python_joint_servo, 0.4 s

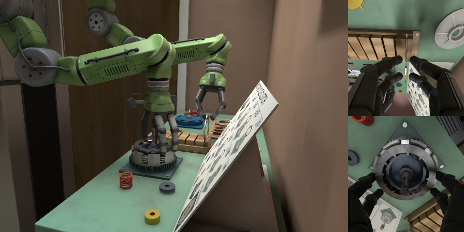R joints -27 1 13 91 132 130 18, 433 -26 70, 3 0 -100, -78 62 -2, 105, tips 18 -61 146, 18 59 146, -18 57 147, -18 -55 147. L joints 10 -2 47 55 68 -127 -134, 522 178 118, 1 -39 -92, 99 11 -4, 12, tips 19 14 146, 18 -14 146, -18 -14 147, -18 14 147. Torso joints 793. Base. Camera 727 -634 306, -37 90 -23, 92 39 2
right.servo_j([-0.463, 0.026, 0.222, 1.588, 2.303, 2.276, 0.309])
right.gripper.move(0.105)
right.move_thumb(0.018, -0.061, 0.146)
right.move_index(0.018, 0.059, 0.146)
right.move_middle(-0.018, 0.057, 0.147)
right.move_ring(-0.018, -0.055, 0.147)
left.servo_j([0.174, -0.039, 0.818, 0.956, 1.191, -2.223, -2.331])
left.gripper.move(0.012)
left.move_thumb(0.019, 0.014, 0.146)
left.move_index(0.018, -0.014, 0.146)
left.move_middle(-0.018, -0.014, 0.147)
left.move_ring(-0.018, 0.014, 0.147)
torso.move(0.793)
base.move(0.000, 0.000, 0.000)

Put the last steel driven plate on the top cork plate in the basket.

right.servo_j([-0.464, 0.023, 0.221, 1.590, 2.303, 2.272, 0.312])
right.gripper.move(0.101)
right.move_thumb(0.018, -0.060, 0.147)
right.move_index(0.018, 0.057, 0.146)
left.servo_j([0.167, -0.040, 0.810, 0.962, 1.175, -2.209, -2.336])
left.gripper.move(0.013)
left.move_ring(-0.018, 0.015, 0.146)
